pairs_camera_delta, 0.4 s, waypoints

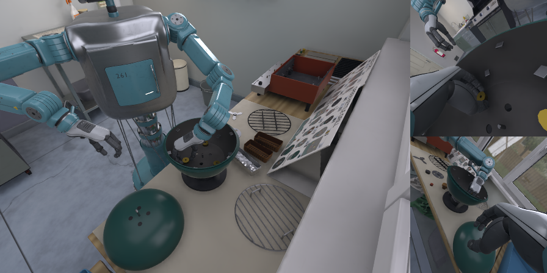R -314 53 683, 15 73 66, 97 3 -25, 33, tips 15 23 124, 23 71 125, 7 71 125. L -71 85 775, 0 74 67, 98 -14 16, 22, tips 16 -29 124, 23 -65 125, 6 -66 126. Base. Camera 1492, -5 -73 -68

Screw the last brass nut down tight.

R: position x=+0 y=+0 z=+0 grip=-1 thumb thumb_x=+0 thumb_y=+0 thumb_z=+0 index index_x=+0 index_y=+0 index_z=+0 middle middle_x=+0 middle_y=+0 middle_z=+0 | L: position x=+0 y=-7 z=-3 rotation rx=+0.3 ry=-35.4 rz=-32.1 grip=+11 thumb thumb_x=-1 thumb_y=+4 thumb_z=+0 index index_x=+0 index_y=-6 index_z=+0 middle middle_x=+0 middle_y=-5 middle_z=-1 | base forward=+0 left=+0 turn_left=+0.0
